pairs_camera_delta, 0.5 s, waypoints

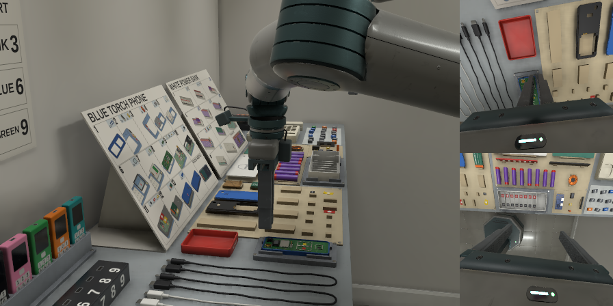R 357 -188 1388, 1 97 25, 31 -25 92, 128. L 69 129 935, 1 97 26, 21 -25 94, 14. Base. Camera 412, -1 -97 -26

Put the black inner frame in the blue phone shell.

R: position x=+0 y=+1 z=+0 | L: position x=-40 y=-37 z=+104 rotation rx=-0.5 ry=+0.0 rz=-0.1 grip=+36 | base forward=+0 left=-1 turn_left=+0.0
